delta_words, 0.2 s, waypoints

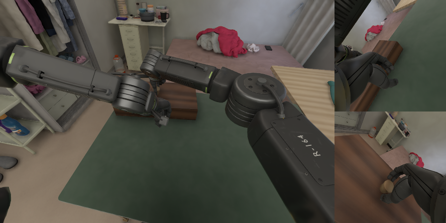R -50 383 513, 3 100 4, 1 -4 100, 44, tips 13 11 104, 20 68 105, 6 68 105, -9 34 56, -18 33 50. L -16 366 307, 0 100 0, -50 0 -86, 24, tips 12 -21 105, 20 -57 105, 5 -57 106, -8 -34 55, -18 -33 50. Base. Camera 480, 0 72 69, 100 0 0

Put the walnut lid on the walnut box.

R left 1 up 40 near 11 tipaway 0 open 2t500499500i500502500m500502500l501500499 L tipaway 0 close 1t500500500m500501500r500500500l500500500 B500500500
